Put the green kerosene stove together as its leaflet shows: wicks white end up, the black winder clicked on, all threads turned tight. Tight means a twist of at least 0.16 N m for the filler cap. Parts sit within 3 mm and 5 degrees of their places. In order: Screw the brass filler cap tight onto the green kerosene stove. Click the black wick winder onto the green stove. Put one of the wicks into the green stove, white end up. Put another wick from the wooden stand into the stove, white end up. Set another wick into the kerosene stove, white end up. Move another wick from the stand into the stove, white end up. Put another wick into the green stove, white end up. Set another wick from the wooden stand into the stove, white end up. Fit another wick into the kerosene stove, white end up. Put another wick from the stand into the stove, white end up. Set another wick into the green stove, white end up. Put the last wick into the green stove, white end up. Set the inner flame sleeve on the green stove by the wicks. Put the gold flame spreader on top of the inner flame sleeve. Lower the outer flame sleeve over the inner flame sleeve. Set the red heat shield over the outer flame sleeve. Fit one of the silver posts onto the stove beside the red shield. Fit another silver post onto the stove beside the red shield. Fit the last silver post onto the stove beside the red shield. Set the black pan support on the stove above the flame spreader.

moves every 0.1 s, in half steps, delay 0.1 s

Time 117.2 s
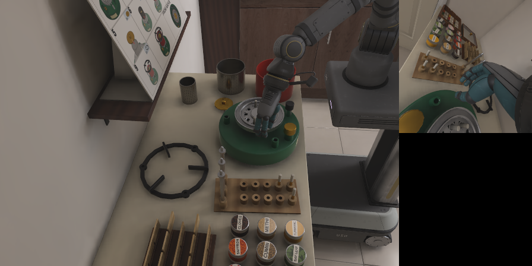C545 R532657403501600500437501422023t512521604i520557605m506558605e611583459

R529564398e497544437
R519562437e492534457
R510548467e493522474
R503530491e493510489
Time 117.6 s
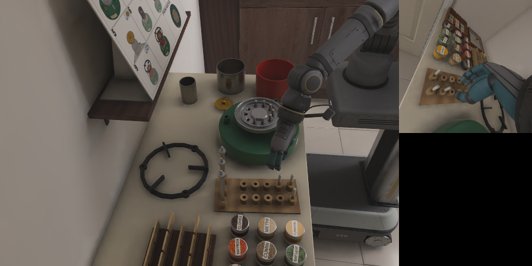C545 R538667384501600501437501422024t512521604i520557605m506558605e611590447

Re497504497
hold
hold
hold
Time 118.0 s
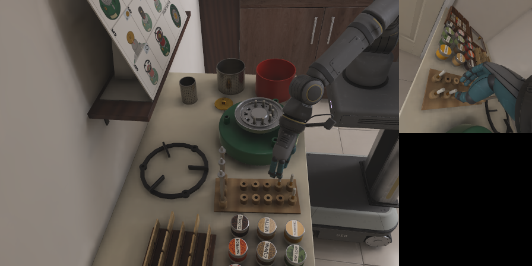C545 R538671382500600500437500422024t512521604i520557605m506558605e611591446

R499514504499498502500t500503500i500499500m500497500
R501530504t500505500i500497500m500495500
R501540504m500495500
R501536503t500504500i500496500m500495500
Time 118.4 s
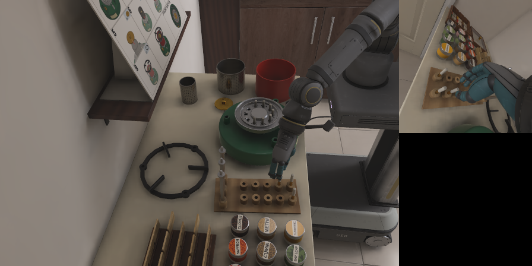C545 R538674383500600500437500422018t513524604i520556605m506555605e610592446

R499522502t500504500i500496500m500495500
R499510502m500495500
Rt500504500i500496500m500495500
Rt500504500i500496500m500495500
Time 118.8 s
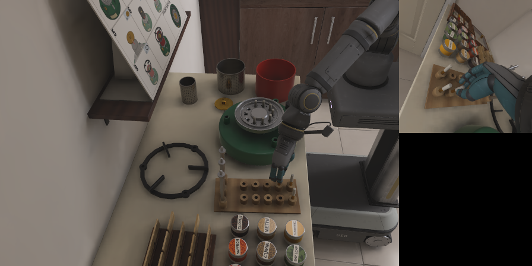C545 R538678383499600500438500422009t513528604i520551605m506549605e608593445

Rt500504500i500496500m500495500
Rt500504500i500496500m500495500
Rt500504500i500496500
Rt500502499i499500500m500499499
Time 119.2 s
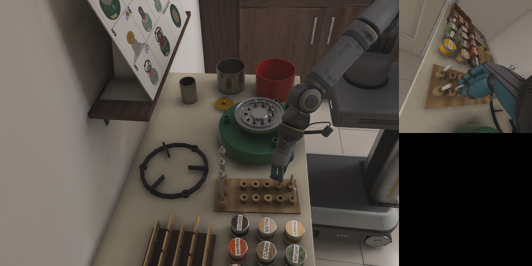C545 R538678383499600500438500422001t513532605i521547605m506543606e608593445

Rt500502499i499500499
hold
Rt500503499i499497499m500498500
hold
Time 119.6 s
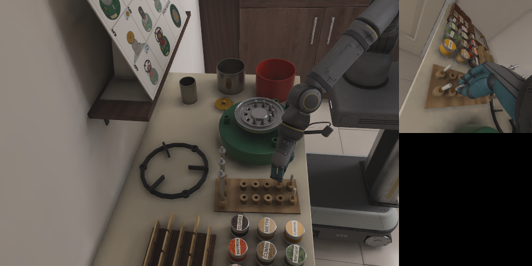C545 R538678383499600500438500422000t513533604i520548605m506543605e608593445

R499488502
R499470502
R498444510500498500500
R496418524500494500500
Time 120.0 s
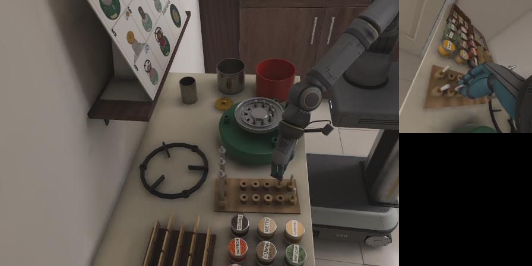C545 R538675383499600500438499422000t513532604i520548605m506542605e609592445

R486400555500490500500
R477392587500484500500e510454565
R469396621501480498500
R465406636501476498500
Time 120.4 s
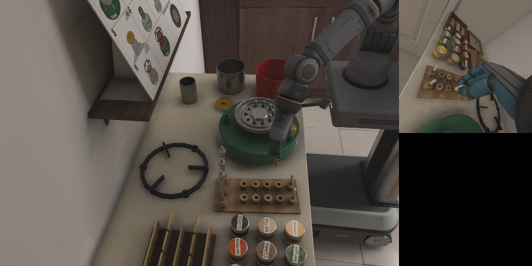C545 R536659392499600500443499418000t513532604i520547605m506542605e611586453

R463418648501474498500
R461428654500474500500
R459442658500474500500
R461460658500476500500
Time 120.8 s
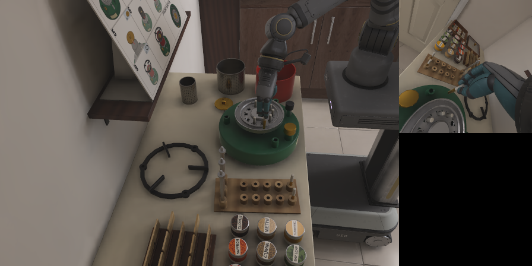C545 R530646416499600500455499411000t513532604i520547605m506542605e610580466

R465490643501478498500
R472522613501484498500e469510510
R480544578501488498500e469512497
R489548543500492500500
